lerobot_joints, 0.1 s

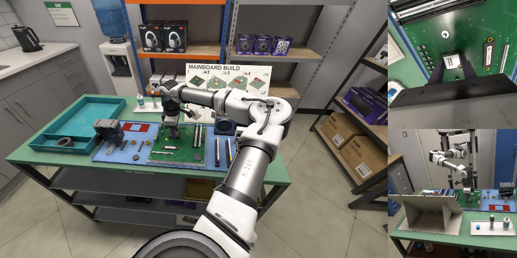R joints 50 105 -98 95 -76 81 149, 777 -28 36, 1 -1 -100, -96 28 -1, 39. Torso joints 623. Base. Head -11 43. Camera 251 -16 540, 72 -14 -68, -20 -98 0
{"j1.pos": 50.0, "j2.pos": 104.6, "j3.pos": -98.2, "j4.pos": 95.3, "j5.pos": -76.5, "j6.pos": 80.8, "j7.pos": 149.4, "grip.pos": 36, "t1.pos": 622.7, "forward.pos": 0.0, "left.pos": 0.0, "turn_left.pos": 0.0, "pan.pos": -11.3, "tilt.pos": 42.8}

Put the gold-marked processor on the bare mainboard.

{"j1.pos": 50.0, "j2.pos": 104.5, "j3.pos": -98.3, "j4.pos": 95.3, "j5.pos": -76.6, "j6.pos": 80.7, "j7.pos": 149.4, "grip.pos": 45, "t1.pos": 622.6, "forward.pos": -0.2, "left.pos": 0.0, "turn_left.pos": 0.0, "pan.pos": -11.2, "tilt.pos": 42.8}
